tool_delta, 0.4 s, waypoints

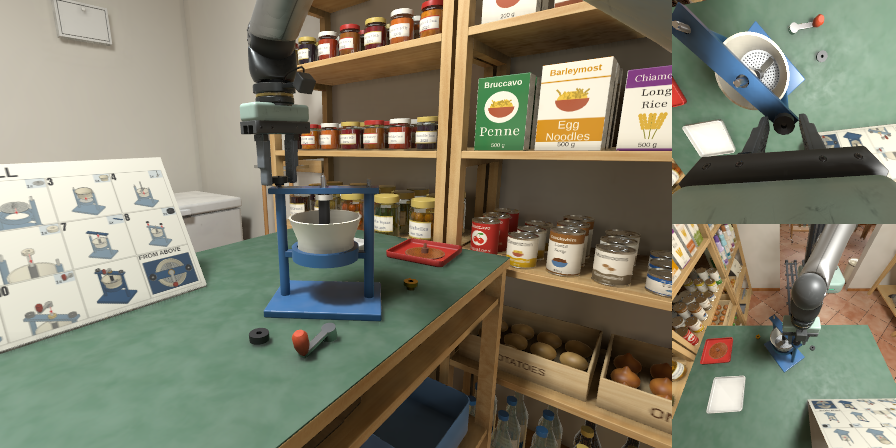R -100 59 630, 0 100 0, -70 0 -71, 42. Base. Camera 292, 0 22 97, 100 2 0

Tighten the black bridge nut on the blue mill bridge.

R500500500500500401500 B500500500
